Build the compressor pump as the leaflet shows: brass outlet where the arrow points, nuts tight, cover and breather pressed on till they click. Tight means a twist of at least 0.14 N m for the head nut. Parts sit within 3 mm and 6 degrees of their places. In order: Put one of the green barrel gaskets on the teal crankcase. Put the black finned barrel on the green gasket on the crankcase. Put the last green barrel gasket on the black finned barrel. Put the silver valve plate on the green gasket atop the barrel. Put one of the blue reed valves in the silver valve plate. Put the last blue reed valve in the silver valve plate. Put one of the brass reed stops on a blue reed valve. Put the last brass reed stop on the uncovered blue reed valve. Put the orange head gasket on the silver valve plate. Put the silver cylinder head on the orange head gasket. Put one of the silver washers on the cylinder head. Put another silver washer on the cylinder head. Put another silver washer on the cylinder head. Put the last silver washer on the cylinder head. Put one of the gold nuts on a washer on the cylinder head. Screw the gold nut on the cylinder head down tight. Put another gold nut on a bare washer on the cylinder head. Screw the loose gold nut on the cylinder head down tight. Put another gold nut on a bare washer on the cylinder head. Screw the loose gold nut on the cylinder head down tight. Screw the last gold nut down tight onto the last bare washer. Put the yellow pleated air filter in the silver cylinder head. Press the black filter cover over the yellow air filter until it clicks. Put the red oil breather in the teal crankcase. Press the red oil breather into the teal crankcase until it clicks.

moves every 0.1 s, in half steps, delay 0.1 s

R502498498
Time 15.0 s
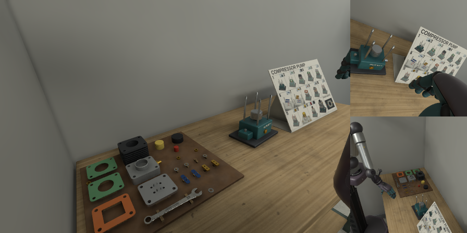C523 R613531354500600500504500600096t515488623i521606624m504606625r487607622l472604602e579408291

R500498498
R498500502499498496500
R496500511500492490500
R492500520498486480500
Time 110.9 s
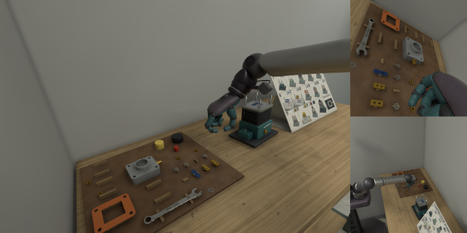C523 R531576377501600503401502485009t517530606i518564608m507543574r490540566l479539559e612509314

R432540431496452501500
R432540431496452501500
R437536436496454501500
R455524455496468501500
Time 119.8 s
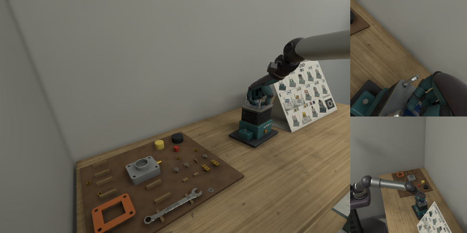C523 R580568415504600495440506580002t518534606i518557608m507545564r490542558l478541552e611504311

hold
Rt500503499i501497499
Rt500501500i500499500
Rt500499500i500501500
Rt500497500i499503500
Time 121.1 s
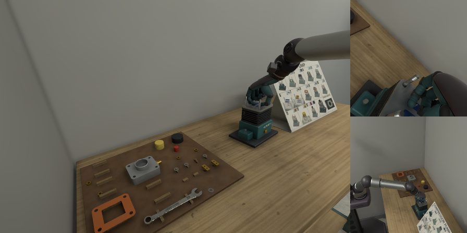C523 R580568415504600495440506580006t518532606i518562608m506543573r490541563l479540556e611504311

Rm500500501r500500502l500500502
R499490496t499498500i499502500r500500502
R499476496r500500502l500500502
R500462498t500499500
R500456498
R500454498
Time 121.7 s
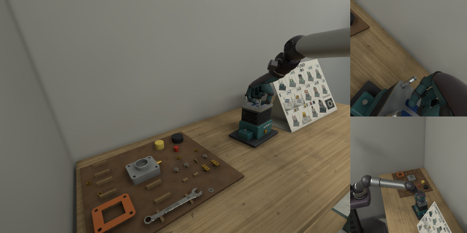C523 R580566415504600496440506580009t517530606i517564608m506543574r490541566l478540559e611504310

R500454498
R496454493500494500500
R489454486500486500500
R476462477500474500500
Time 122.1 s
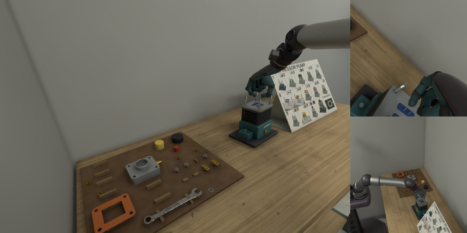C523 R580557415504600496439506579009t517530606i517564608m506543574r490541566l478540559e609502310

R466480465500464502500
R458502456500458502500e520508496
R452518451500454502500
R448526450502452502500
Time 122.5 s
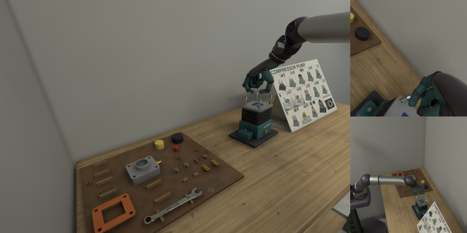C523 R575554410504600497426506568009t517530606i517564608m506543574r490541566l478540559e610502309

R446532449502452502500
R445536447500454502500
R445538447500454502500
R448538448498454502500
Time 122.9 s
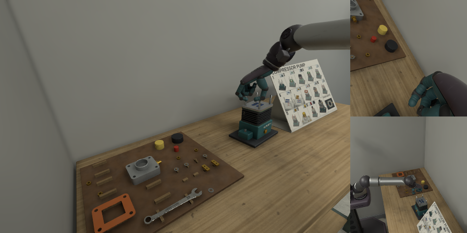C523 R565560401504600499409504542009t517530606i517564608m506543574r490541566l478540559e614504309

R448538448500454502500
R448538448498454502500
R448538448500454502500
R446538449498452502500
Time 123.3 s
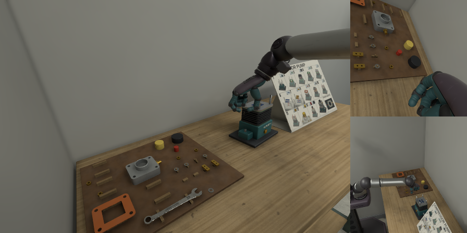C523 R556567393504600500401504516009t517530606i517564608m506543574r490541566l478540559e615508311

R446538449501452504500e504530526
R446540449498452502500e500532529
R447538446498454502500
R447538446498454502500
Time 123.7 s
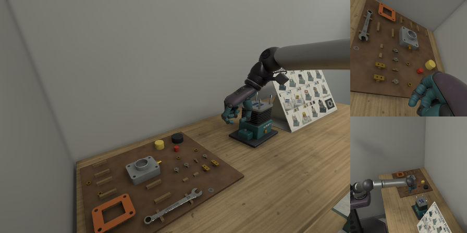C523 R548573386502600501400502491009t517530606i517564608m506543574r490541566l478540559e615511314

R448538448498454502500
R446538449498454502500
R448538450498454502500
R456532457500462502500
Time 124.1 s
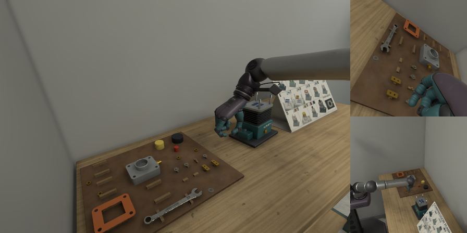C523 R538580377501600500407501464009t517530606i517564608m506543574r490541566l478540559e613515319

hold
R489506488500490500500
hold
hold
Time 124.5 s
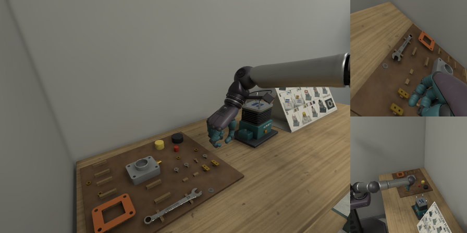C523 R533584372500600501414500449009t517530606i517564608m506543574r490541566l478540559e611518323

hold
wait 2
R489514494
R476530491500502500500
R462544488
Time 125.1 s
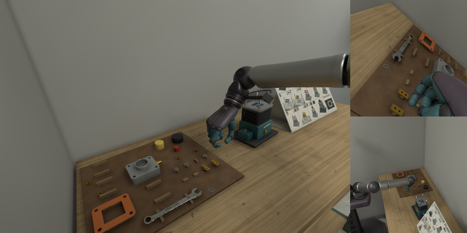C523 R532584372500600500414500449009t517530606i517564608m506543574r490541566l478540559e610518323

R462546488
R471546490
R484544493
R493542495
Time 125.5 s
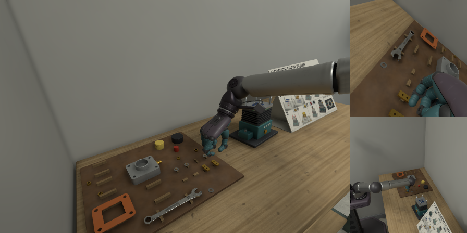C523 R526593370500600500414500449009t517530606i517564608m506543574r490541566l478540559e608522327

R497540497
R499532496
R500524498
R500514498
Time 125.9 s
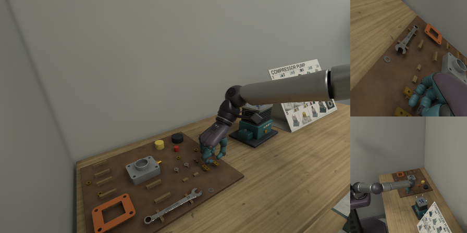C523 R525599370500600500414500449009t517530606i517564608m506543574r490541566l478540559e608524328

hold
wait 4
R502498500
hold
hold
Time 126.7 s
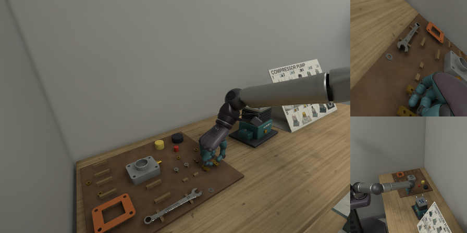C523 R525601370500600500414500449009t517530606i517564608m506543574r490541566l478540559e608525328

hold
Rt500505500i501495500
hold
Ri501494500
Ri500494500
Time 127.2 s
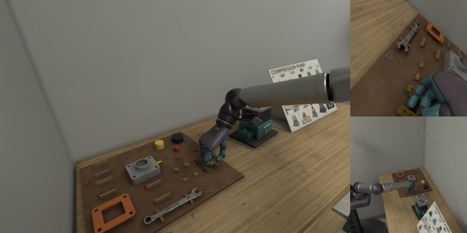C523 R525601370500600500414500449003t517534606i518561608m506543574r490541566l478540559e608525328

Rt500501500i500494500
Rt500498499i500498499
R502500498t501502498i501497497m500500498r500500498l501500498
Rt501503497m500500497r500500497
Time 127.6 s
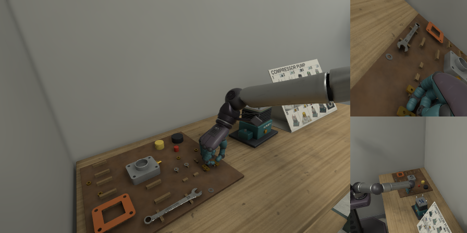C523 R525601370500600500414500449002t517533607i518557609m506543574r490541566l478540559e608525328

R502498498t501505498i501496498m500500497l501500497
R500494498t500505498m500500497r500500497
R500486498m500500497r500500497l501500498
R500476498m500500497l500500498
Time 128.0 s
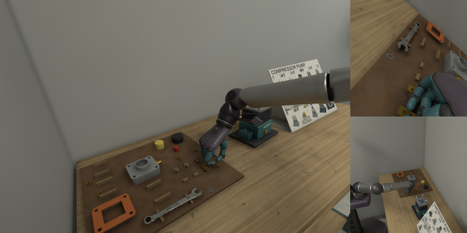C523 R526601370500600500414500449001t518534606i519557608m506543570r490541563l479540556e608525328

R502470498m500500497r500500497l500500498e503494495
R502476498
Rm500500497r500501497l500501498
hold
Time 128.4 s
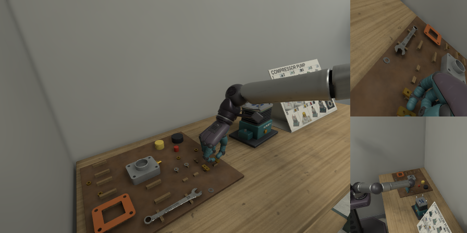C523 R526597370500600500414500449001t518534606i519557608m506543567r490540559l479540554e608523327

hold
R518478517502514502500m500501498r500501498l500501498
R536456533505528503500
R554438548505542503500
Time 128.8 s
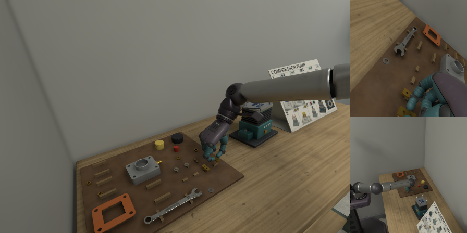C523 R526596370500600500413500450002t518534606i519557608m506544564r490541557l478541552e609523327

R556432551505546503500
R559432553507546503500
R557430555507546503500
R559430555508546500500
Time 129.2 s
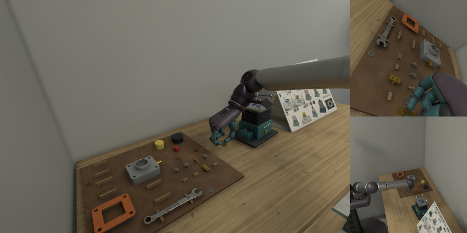C523 R535585379499600503403500474002t518534606i519557608m506544563r490542556l478542551e614516320

R557430555506548501500
R559430553508548500500
R559432553506548501500
R559432553508546498500
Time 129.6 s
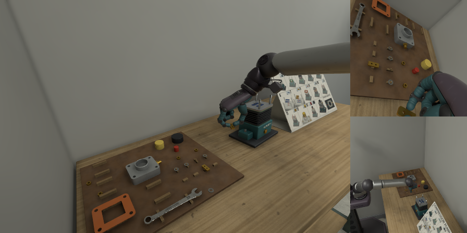C523 R545574389500600508400500501002t518534606i519557608m506544563r490542556l478542551e616509312

R557436553506546499500
R557440553508546498500
R557448553508546498500
R557456555507546496500e487480487
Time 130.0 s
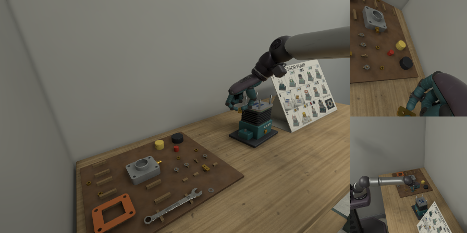C523 R555563398503599511404500528002t518534606i519557608m506544563r490542556l478542551e615503307

R557464555507546496500
R557472555505546497500
R557476555505548497500
R557484553505546495500
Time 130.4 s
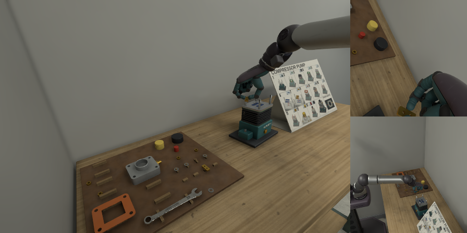C523 R566557408508599513415500553002t518534606i519557608m506544563r490542556l478542551e612500305

R557488553507546494500
R557496553507546494500
R552498550505542495500
R534500535503530497500
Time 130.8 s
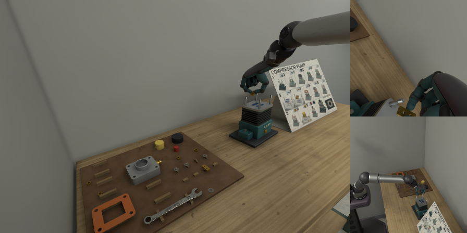C523 R576555417514598513433500574002t518534606i519557608m506544563r490542556l478542551e607498306

hold
hold
hold
R499498496502500498500
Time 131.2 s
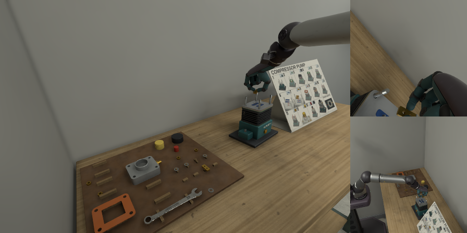C523 R580555422516598512443500582002t518534606i519557608m506544563r490542556l478542551e605498308

hold
hold
hold
hold
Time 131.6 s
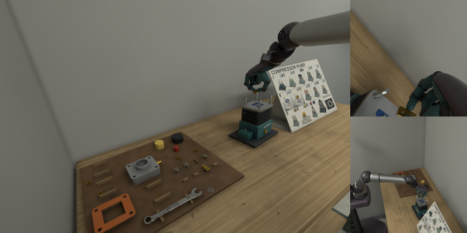C523 R580555422517598512443500582002t518534606i519557608m506544563r490542556l478542551e604498308

R502508498495508505500
R501518496490516508500
R501534496490516508500
R500544498
R500546498
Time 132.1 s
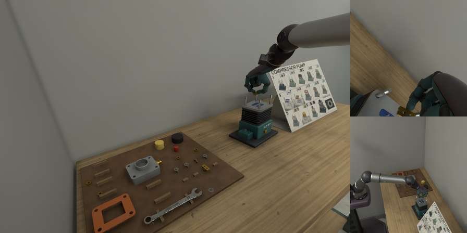C523 R580558422514599507449501586002t518534606i519557608m506544563r490542556l478542551e604499309

R500542498
R500532498
R499522496
R500510498
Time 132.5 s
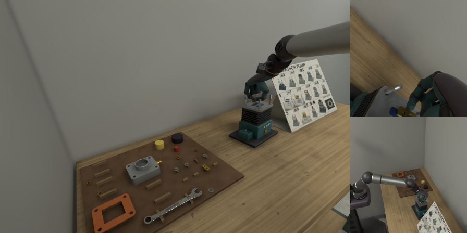C523 R580565422514599506450502587002t518534606i519557608m506544563r490542556l478542551e604500310

hold
hold
hold
Rt500502499i500497499r500501500
Rt501500500i500499500r500500499
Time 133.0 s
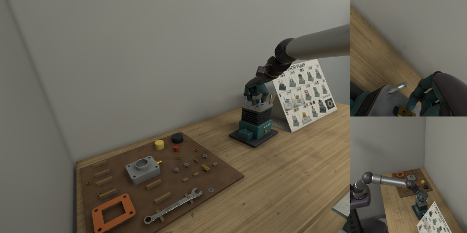C523 R580567422514599506450502587002t518534606i519557608m506544563r490542556l478542551e604500310

Rt500498500i500502500r500499500
Rt500495502i500505500r500499500
Rt500495500i500506500
Rt500498500r500501500
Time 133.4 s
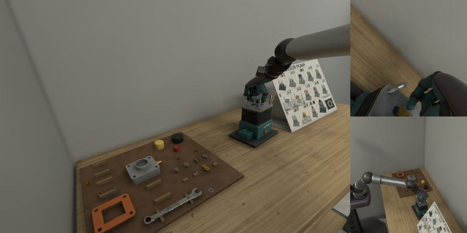C523 R580567422514599506450502587005t518531607i519559608m506544563r490541556l478542551e604500310

Rt500500499
hold
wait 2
R502484498
R502470498
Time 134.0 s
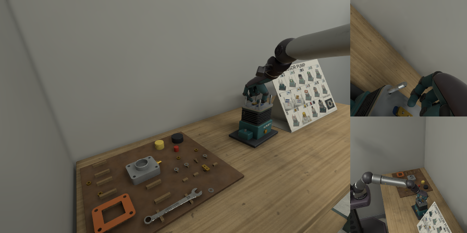C523 R580567422514599506450502587009t518529607i519563608m506544563r490542556l478542551e604500310

R500456498i500501500m500500501r500500501
R499452496i499501500m500499505r500499504l500499501
R497448495500498500500m500498507l501498505
R494448491500494500500i499500499m500499507r500499507l500499504
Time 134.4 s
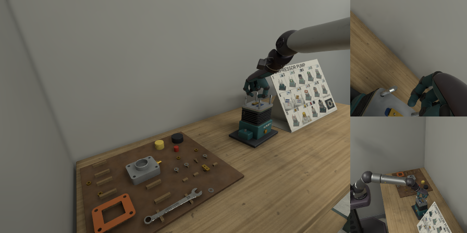C523 R580560422514599506450502587009t518529607i518564609m506543566r491541558l478541551e604499309

R481458478500480502500m500501506l501499506e512500491
R465474463498466502500m500501504r500499504e524502487
R454494449497456505500l501499504
R446508442497454503500r499500502l500500502
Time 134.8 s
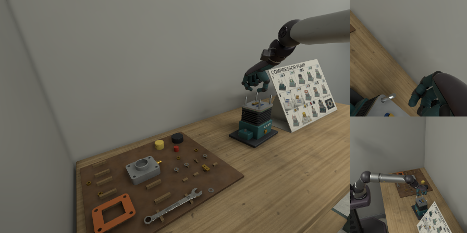C523 R576554418512599507440502580009t518529607i518564608m506543573r491540564l479539558e605498308

R443522439497452505500m500500501
R441528437497452505500
R441534437497452505500
R442536439497452503500
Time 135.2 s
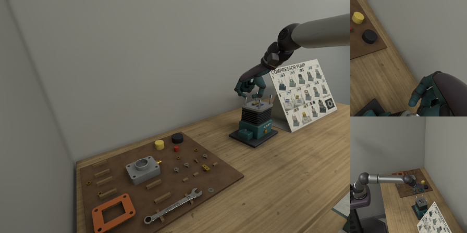C523 R567557408508599509420501560009t518529607i518564608m506543574r490540566l479539560e610499305

R441536437495452503500
R439536438495452503500
R439536438495452503500
R441536437497452503500e515528521
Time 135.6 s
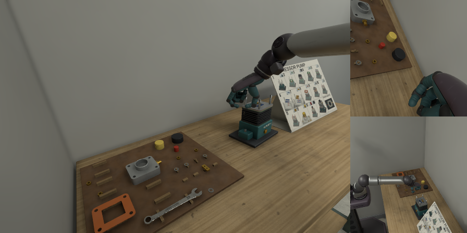C523 R556564398504600508406501535009t518529607i518564608m506543574r490540566l479539560e613502306

R442536439496452501500e511530524
R442536439496452501500
R439536438494452501500
R439538438494452501500
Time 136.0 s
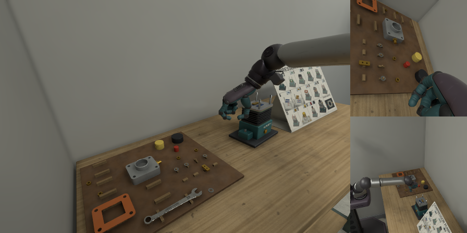C523 R546570388501600506400501507009t518529607i518564608m506543574r490540566l479539560e615506309

R439536438494452501500
R442536439496452499500
R440536440496452499500
R439536438496452499500
